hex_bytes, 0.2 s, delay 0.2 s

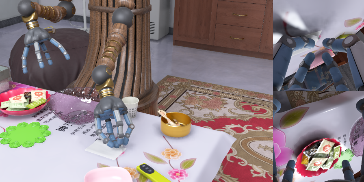R -440 630 1725, 31 91 -25, 5 -28 -96, 195, tips 0 -110 179, 109 0 179, 0 109 179, -109 0 179. L -62 742 1186, 25 67 -70, 92 5 39, 32, tips 0 26 179, 24 0 178, 0 -25 179, -25 0 178. Camera 778, 0 41 91, 100 -1 0

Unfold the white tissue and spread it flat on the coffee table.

8008008008008008000008008008008008008008008008008008008007F182E81E8DB8D26F3D68800800800800800800800800800800800800
